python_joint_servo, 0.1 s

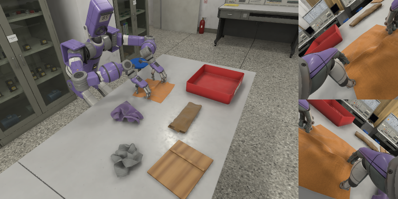R joints 116 42 -81 109 52 -78 64, 585 -107 815, -1 0 -100, 100 7 -1, 72, tips 15 4 124, 21 90 125, 4 92 125, -13 90 122. L joints 116 41 -81 110 49 -81 70, 582 103 815, 0 0 -100, -100 0 0, 62, tips 15 -12 124, 21 -85 125, 4 -93 125, -12 -87 122. Torso joints 261. Base. Camera 1211 -986 1543, -44 68 -59, 85 52 -4
right.servo_j([2.033, 0.736, -1.410, 1.908, 0.899, -1.361, 1.120])
right.gripper.move(0.072)
right.move_thumb(0.015, 0.004, 0.124)
right.move_index(0.021, 0.090, 0.125)
right.move_middle(0.004, 0.092, 0.125)
right.move_ring(-0.013, 0.090, 0.122)
left.servo_j([2.028, 0.710, -1.410, 1.921, 0.862, -1.421, 1.214])
left.gripper.move(0.062)
left.move_thumb(0.015, -0.012, 0.124)
left.move_index(0.021, -0.085, 0.125)
left.move_middle(0.004, -0.093, 0.125)
left.move_ring(-0.012, -0.087, 0.122)
torso.move(0.261)
base.move(0.000, 0.000, 0.000)

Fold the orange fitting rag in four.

right.servo_j([2.032, 0.734, -1.411, 1.902, 0.906, -1.361, 1.117])
right.gripper.move(0.073)
right.move_thumb(0.015, 0.003, 0.124)
right.move_ring(-0.012, 0.090, 0.122)
left.servo_j([2.028, 0.709, -1.410, 1.918, 0.864, -1.421, 1.212])
left.gripper.move(0.054)
left.move_thumb(0.015, -0.016, 0.124)
left.move_index(0.021, -0.083, 0.125)
left.move_middle(0.004, -0.088, 0.125)
left.move_ring(-0.012, -0.082, 0.122)
